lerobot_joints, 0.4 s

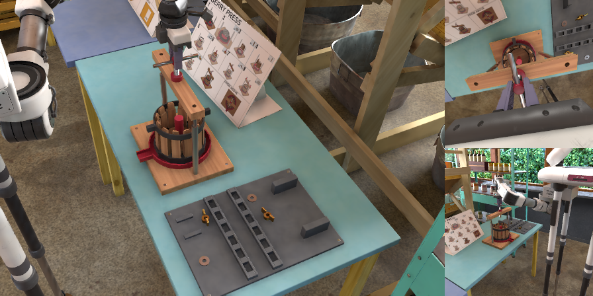R joints -75 108 71 114 66 99 -44, 636 97 336, 0 1 -100, 0 -100 -1, 20. Torso joints 677. Base. Camera 276 -909 1135, 31 61 -73, 91 -42 3
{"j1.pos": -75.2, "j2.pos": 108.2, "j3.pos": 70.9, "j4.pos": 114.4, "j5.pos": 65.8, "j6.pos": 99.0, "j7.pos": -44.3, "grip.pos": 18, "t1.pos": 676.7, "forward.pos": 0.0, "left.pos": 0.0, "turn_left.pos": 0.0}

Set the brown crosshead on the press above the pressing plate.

{"j1.pos": -75.2, "j2.pos": 107.7, "j3.pos": 71.6, "j4.pos": 114.6, "j5.pos": 66.3, "j6.pos": 98.5, "j7.pos": -44.3, "grip.pos": 0, "t1.pos": 676.9, "forward.pos": -0.1, "left.pos": 0.0, "turn_left.pos": 0.0}
